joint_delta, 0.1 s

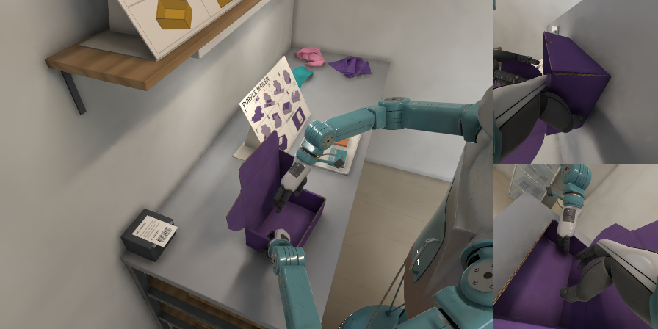R joints 71 28 -73 93 71 -57 -15, 511 -28 893, 9 -2 -100, 29 96 1, 64, tips 15 15 124, 21 103 125, 4 83 125. L joints 48 43 -68 102 45 -34 -40, 520 117 806, 60 4 -80, -5 100 1, 4, tips 12 -35 122, 21 -53 123, 5 -55 123. Torso joints 296. Base. Camera 279 606 1667, 38 -62 -68, -86 -50 -2

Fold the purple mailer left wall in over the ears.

R521464503448543483430496t500502500i500500500m500495500 L499497491480510510488496t505483494i499509496m500506498 B500500500
